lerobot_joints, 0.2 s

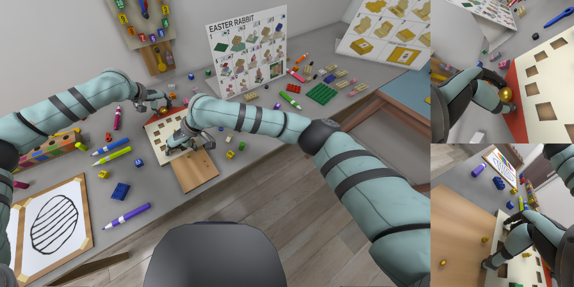R joints 79 23 -63 93 100 -72 -2, 430 119 785, 0 1 -100, -18 98 1, 61, tips 13 -11 102, 13 88 104, 5 37 62. L joints 67 63 -53 92 91 -59 24, 619 212 791, -2 -3 -100, -82 57 0, 42, tips 13 -12 105, 20 -66 106, 6 -67 105. Torso joints 145. Base. Head 0 45. Camera 203 1 1236, 50 0 -87, 0 -100 0
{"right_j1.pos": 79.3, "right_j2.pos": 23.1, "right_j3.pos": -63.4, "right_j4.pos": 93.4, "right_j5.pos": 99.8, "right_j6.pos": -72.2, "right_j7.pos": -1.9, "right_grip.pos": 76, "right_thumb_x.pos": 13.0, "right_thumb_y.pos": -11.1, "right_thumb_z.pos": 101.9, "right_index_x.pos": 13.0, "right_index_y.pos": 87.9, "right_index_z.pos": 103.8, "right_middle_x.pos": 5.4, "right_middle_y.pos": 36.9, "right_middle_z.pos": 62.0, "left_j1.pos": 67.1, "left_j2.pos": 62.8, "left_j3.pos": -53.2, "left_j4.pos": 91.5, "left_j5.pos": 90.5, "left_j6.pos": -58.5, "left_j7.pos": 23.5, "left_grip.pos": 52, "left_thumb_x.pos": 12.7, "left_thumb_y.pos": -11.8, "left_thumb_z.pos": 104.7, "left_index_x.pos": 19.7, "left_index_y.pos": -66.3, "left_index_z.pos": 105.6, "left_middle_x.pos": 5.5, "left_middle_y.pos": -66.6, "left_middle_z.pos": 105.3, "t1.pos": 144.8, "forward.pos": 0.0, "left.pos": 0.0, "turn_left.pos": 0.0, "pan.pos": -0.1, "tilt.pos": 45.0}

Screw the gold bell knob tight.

{"right_j1.pos": 78.2, "right_j2.pos": 22.7, "right_j3.pos": -63.9, "right_j4.pos": 92.5, "right_j5.pos": 98.9, "right_j6.pos": -71.6, "right_j7.pos": -2.8, "right_grip.pos": 57, "right_thumb_x.pos": 16.0, "right_thumb_y.pos": -5.1, "right_thumb_z.pos": 102.9, "right_index_x.pos": 14.7, "right_index_y.pos": 74.3, "right_index_z.pos": 106.8, "right_middle_x.pos": 5.4, "right_middle_y.pos": 36.2, "right_middle_z.pos": 62.5, "left_j1.pos": 67.3, "left_j2.pos": 61.7, "left_j3.pos": -54.6, "left_j4.pos": 98.2, "left_j5.pos": 71.0, "left_j6.pos": -68.1, "left_j7.pos": 65.3, "left_grip.pos": 53, "left_thumb_x.pos": 13.0, "left_thumb_y.pos": -11.5, "left_thumb_z.pos": 104.7, "left_index_x.pos": 19.7, "left_index_y.pos": -66.5, "left_index_z.pos": 105.6, "left_middle_x.pos": 5.5, "left_middle_y.pos": -66.7, "left_middle_z.pos": 105.3, "t1.pos": 145.2, "forward.pos": 0.0, "left.pos": 0.0, "turn_left.pos": 0.0, "pan.pos": -0.2, "tilt.pos": 45.1}
